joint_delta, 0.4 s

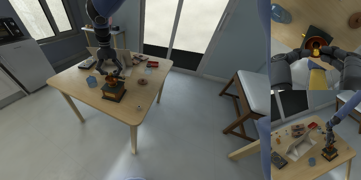R joints 141 -3 -134 101 -34 42 -78, 698 142 182, 0 0 -100, 6 -100 0, 28, tips 0 -26 158, 15 25 160, -15 25 160. Torso joints 453. Base. Camera 139 -4 554, 74 -2 -68, -3 -100 0

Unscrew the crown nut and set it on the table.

R450534572487380476939499t500500500i500500500m500501500 B500500500
